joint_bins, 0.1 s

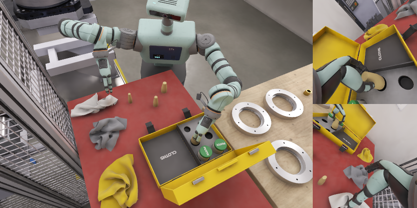R joints 125 96 -75 119 -109 91 -165, 487 -251 182, -1 0 -100, 98 22 0, 81, tips 13 -10 103, 18 89 104, 3 90 105. L joints 87 42 -27 77 94 -107 45, 680 148 89, 0 1 -100, -89 46 0, 23, tips 13 -18 104, 18 -55 106, 4 -53 106. Torso joints 135. Base. Camera 1039 -32 792, -59 0 -81, -5 100 3

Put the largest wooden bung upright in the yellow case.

128 128 128 128 128 128 128 255 128 128 128 128 128 128 128 128 128 127 128 128 128 127 129 128 27 128 128 128 128 128 128 128 128 128 128 128 128 128
